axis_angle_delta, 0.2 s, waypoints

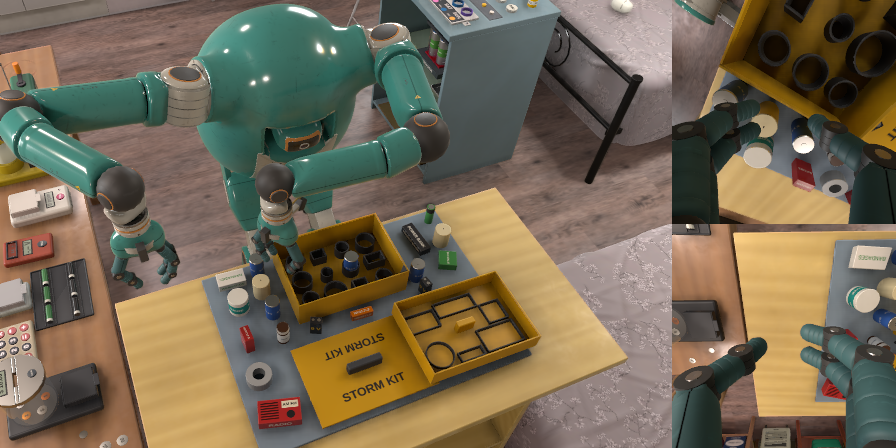R 427 -393 911, 2 0 -100, -5 100 0, 29, tips 0 -24 146, 12 23 146, -12 23 146. L 405 -137 816, -1 1 -100, 88 48 -1, 42, tips 0 30 145, 12 -29 147, -12 -29 147. Base. Camera 1184 -361 1893, -59 26 -76, 37 93 3

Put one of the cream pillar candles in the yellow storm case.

right position: 0.0 0.0 0.0; rotation: 0.96 -0.29 -0.01 0.1; gripper: 3.0; thumb: 0.0 0.0 0.0; index: 0.0 0.1 0.1; middle: 0.0 0.1 0.1
left position: -0.3 -3.4 -1.2; rotation: 0.00 0.00 1.00 7.5; gripper: 4.2; thumb: 0.0 0.0 0.0; index: 0.0 0.0 0.0; middle: 0.0 0.0 0.0
